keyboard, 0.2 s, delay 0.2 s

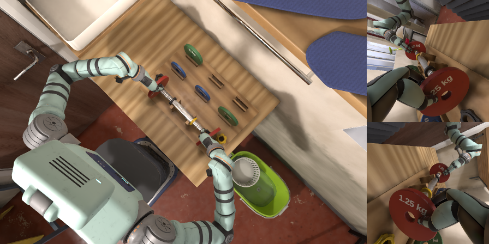R 97 944 75, 30 91 29, -70 0 71, 8, tips 14 30 104, 18 51 105, 4 49 105. L -125 945 302, 30 91 30, -70 0 71, 8, tips 14 -29 104, 18 -49 105, 5 -49 106. Base. Camera 1067, -1 99 14, 100 1 0

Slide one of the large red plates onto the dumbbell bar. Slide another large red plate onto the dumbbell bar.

R> a1 f1 w2 q2 x8 L> d1 s2 e1 x8
